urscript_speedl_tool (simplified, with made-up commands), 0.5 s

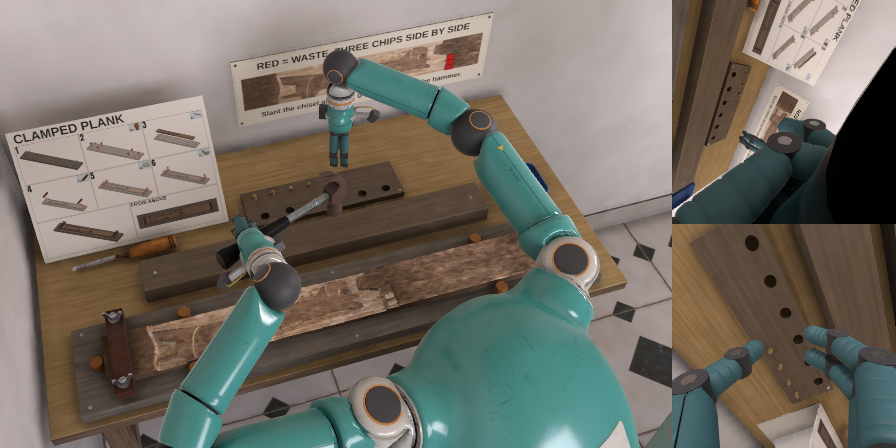R 16 1241 1244, 1 100 -4, -9 -4 -100, 36, tips 0 -27 145, 12 26 147, -12 27 147. L -153 1057 868, -30 46 84, -48 -83 28, 0, tips 0 4 139, 12 33 61, -12 31 55. Base. Camera 1376, 0 77 64, 100 0 0

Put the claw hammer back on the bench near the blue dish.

right: speedl(in_tool([0.000, 0.000, 0.000, 0.00, 0.00, 0.00]), a=5)
right: rq_move(182)
right: set_thumb([0.000, 0.000, 0.000])
right: set_index([0.000, 0.000, 0.000])
right: set_middle([0.000, 0.000, 0.000])
left: speedl(in_tool([0.000, 0.000, 0.000, 0.00, 0.00, 0.00]), a=5)
left: rq_move(255)
left: set_thumb([0.000, 0.000, 0.000])
left: set_index([0.000, 0.000, 0.000])
left: set_middle([0.000, -0.004, 0.002])
set_base([-0.017, -0.011, -0.048])
